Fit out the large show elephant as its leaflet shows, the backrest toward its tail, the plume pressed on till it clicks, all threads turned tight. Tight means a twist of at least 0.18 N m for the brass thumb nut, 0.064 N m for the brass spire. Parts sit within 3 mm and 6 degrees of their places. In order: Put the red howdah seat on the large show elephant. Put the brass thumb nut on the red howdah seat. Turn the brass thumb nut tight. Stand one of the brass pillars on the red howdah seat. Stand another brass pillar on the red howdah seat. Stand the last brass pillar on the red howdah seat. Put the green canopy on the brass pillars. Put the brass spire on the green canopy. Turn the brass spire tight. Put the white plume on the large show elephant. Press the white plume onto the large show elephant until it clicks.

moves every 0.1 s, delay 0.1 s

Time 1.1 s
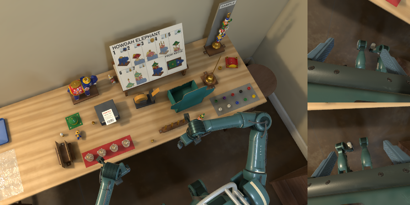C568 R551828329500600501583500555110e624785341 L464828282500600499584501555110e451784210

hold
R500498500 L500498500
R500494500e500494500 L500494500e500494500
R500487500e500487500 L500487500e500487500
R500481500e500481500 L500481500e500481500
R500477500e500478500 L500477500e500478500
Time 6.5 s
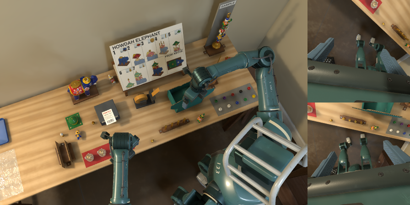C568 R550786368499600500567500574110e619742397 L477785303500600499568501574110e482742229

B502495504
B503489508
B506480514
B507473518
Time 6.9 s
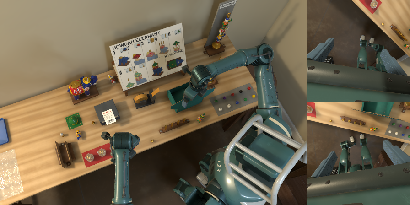C568 R550786370500600501566500575110e618742401 L478785303500600500566500575110e485742230

B508470520
B508472519
B507476516
B505484511
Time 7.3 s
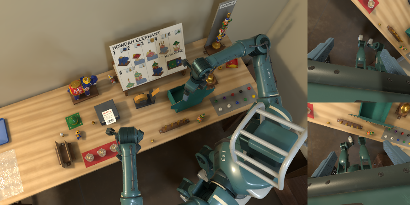C568 R551786379499600501562500579110e617742412 L483785308500600499562501578110e493742234

hold
hold
hold
R512507502500502500500 L505510506500498500460 B500499500
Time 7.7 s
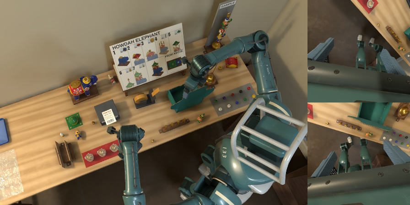C568 R550786381499600501561500580110e616742417 L483785309500600499561501579110e496742236

R526514507500504500482 L511522515500496500460
R538522511500507500500 L518533522500494500460
R543525512500508500500 L520539525500493500460
R546528513500509500500 L521543526500492500460e493506525
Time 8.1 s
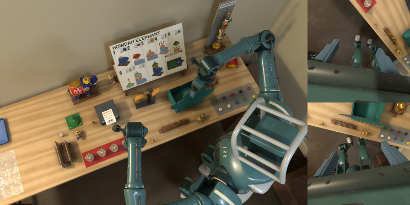C568 R562792384499600501566500575096e625746420 L489795315500600499556501583082e494743240

R546529515500509499500 L522543527500492500460e494505527
R546530518500509499500 L522543528501492500460e495506530
R545529519500509499500 L522543527501492500464
R543530521500509499500 L522543526501492500500
